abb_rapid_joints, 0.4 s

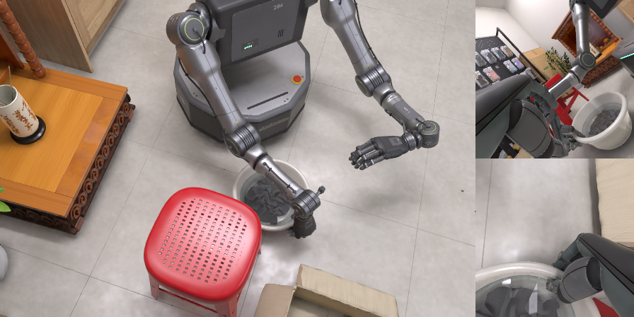R joints 41 -4 57 1 -93 3, 661 -103 88, -55 -10 -83, 81 16 -56, 0, tips 18 47 147, 25 62 148, 6 65 149, -15 61 144, -32 62 130. L joints 36 21 73 -80 98 99, 630 153 308, -2 -64 -77, 23 74 -63, 62, tips 18 -15 148, 25 -96 149, 5 -96 149, -15 -96 145, -33 -98 130. Torso joints 118. Camera 1066 -604 1685, -41 23 -88, 45 89 3
T_ROB_R: MoveAbsJ [41.5,-4.3,56.9,1.3,-92.9,3.4], vmax, fine, tool0;
T_ROB_R: g_MoveTo 0.0;
T_ROB_R: Set_thumb [18.2,47.4,147.4];
T_ROB_R: Set_index [24.7,61.8,147.8];
T_ROB_R: Set_middle [6.1,65.0,148.7];
T_ROB_R: Set_ring [-14.8,60.6,143.9];
T_ROB_R: Set_little [-32.4,61.5,130.2];
T_ROB_L: MoveAbsJ [35.7,20.8,73.2,-80.4,98.4,99.1], vmax, fine, tool0;
T_ROB_L: g_MoveTo 62.4;
T_ROB_L: Set_thumb [18.2,-15.4,148.1];
T_ROB_L: Set_index [24.9,-95.5,149.2];
T_ROB_L: Set_middle [4.9,-95.8,149.1];
T_ROB_L: Set_ring [-14.8,-96.5,144.7];
T_ROB_L: Set_little [-32.9,-98.3,130.0];
Set_torso [118.1];

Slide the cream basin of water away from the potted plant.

T_ROB_R: MoveAbsJ [51.0,-5.4,39.5,2.9,-84.6,3.8], vmax, fine, tool0;
T_ROB_R: Set_thumb [24.3,87.2,125.6];
T_ROB_R: Set_index [23.7,47.6,141.2];
T_ROB_R: Set_middle [6.0,51.7,142.4];
T_ROB_R: Set_ring [-14.4,57.7,142.8];
T_ROB_R: Set_little [-32.4,61.5,130.3];
T_ROB_L: MoveAbsJ [35.6,20.8,73.2,-80.4,98.4,99.1], vmax, fine, tool0;
T_ROB_L: g_MoveTo 62.6;
T_ROB_L: Set_thumb [18.3,-15.4,148.1];
T_ROB_L: Set_index [24.9,-96.4,149.4];
T_ROB_L: Set_ring [-14.8,-96.8,144.6];
